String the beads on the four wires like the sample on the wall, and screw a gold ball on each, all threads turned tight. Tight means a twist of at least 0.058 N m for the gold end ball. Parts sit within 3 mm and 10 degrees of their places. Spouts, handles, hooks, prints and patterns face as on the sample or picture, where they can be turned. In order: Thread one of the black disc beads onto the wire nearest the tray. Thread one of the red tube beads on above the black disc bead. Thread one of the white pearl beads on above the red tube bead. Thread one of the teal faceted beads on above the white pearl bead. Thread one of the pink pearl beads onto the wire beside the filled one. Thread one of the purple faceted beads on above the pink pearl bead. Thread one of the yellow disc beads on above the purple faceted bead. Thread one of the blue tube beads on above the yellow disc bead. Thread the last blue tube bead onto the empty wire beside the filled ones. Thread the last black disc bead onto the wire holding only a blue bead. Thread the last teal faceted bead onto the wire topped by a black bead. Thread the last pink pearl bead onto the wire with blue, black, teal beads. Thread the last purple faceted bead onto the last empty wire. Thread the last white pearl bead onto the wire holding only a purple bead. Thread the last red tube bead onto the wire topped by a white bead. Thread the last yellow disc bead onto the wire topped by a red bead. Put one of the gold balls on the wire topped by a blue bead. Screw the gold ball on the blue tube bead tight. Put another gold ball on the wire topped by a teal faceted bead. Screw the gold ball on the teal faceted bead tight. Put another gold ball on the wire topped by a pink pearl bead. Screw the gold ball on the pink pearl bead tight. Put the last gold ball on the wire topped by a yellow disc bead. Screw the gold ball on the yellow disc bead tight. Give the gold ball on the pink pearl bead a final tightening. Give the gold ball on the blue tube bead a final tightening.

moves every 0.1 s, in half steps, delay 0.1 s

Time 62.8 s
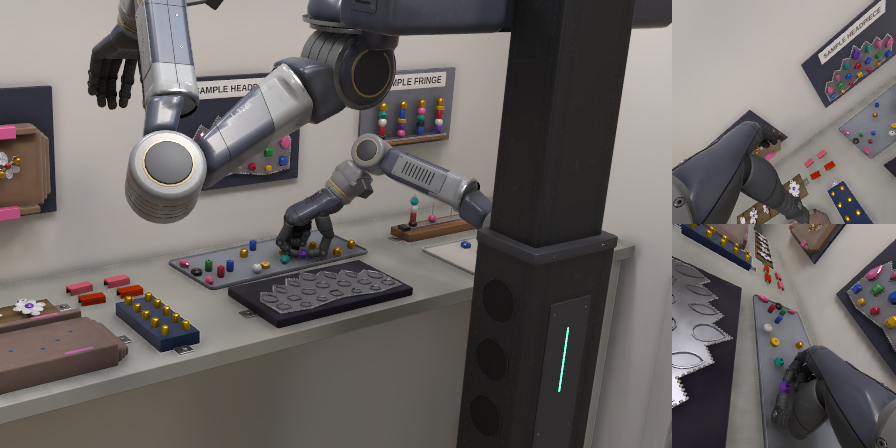C518 R496650658495600500401495490005t518532605i518560607m507543571r490540563l479539557e586620623 L431570593501600500556500417096t515512623i521394624m504394625r487393622l472396602e455576520

R559430545500514500500m500500497r500500497l500500498e494500498
R577438557500520500500m500500497l500500498
R585450564500522500500
R592460570498524499500m500501498r499501498
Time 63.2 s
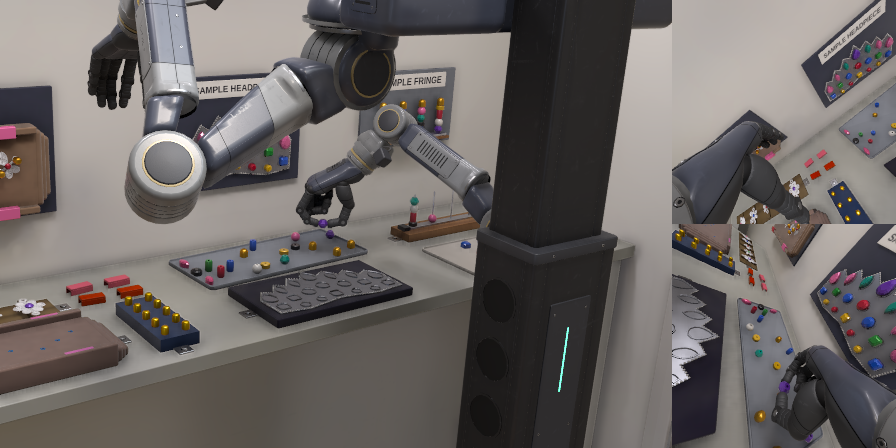C518 R506636667494600500400494500005t518532606i518560608m507543567r491540560l479540554e586620623 L431570593501600500556500417096t515512623i521394624m504394625r487393622l472396602e455576520

R594468572498524499500l500501499
R594476572501524498500
R594478572501526498500
R594482572498526499500m500500499r500502499
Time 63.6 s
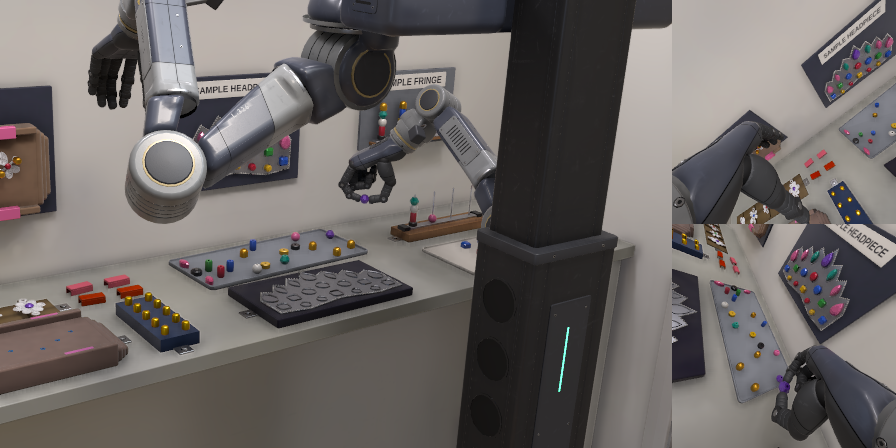C518 R527629683494600501402494519005t518532606i518560608m507544565r490541558l478541553e587620624 L431570593501600500556500417096t515512623i521394624m504394625r487393622l472396602e455576520

R593484573498524499500
R593490573501524498500
R592494570501524498500
R580498560500522500500
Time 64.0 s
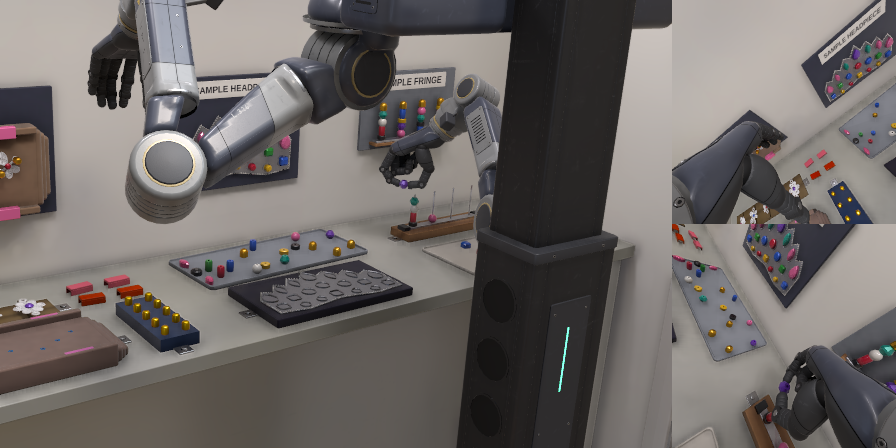C518 R547625699495600502407494537005t518532606i518560608m507544564r490542557l478541553e583619630 L431570593501600500556500417096t515512623i521394624m504394625r487393622l472396602e455576520

R565502547500518500500e484490528
R542506531501510498500
R520506514501504498500
R509504505
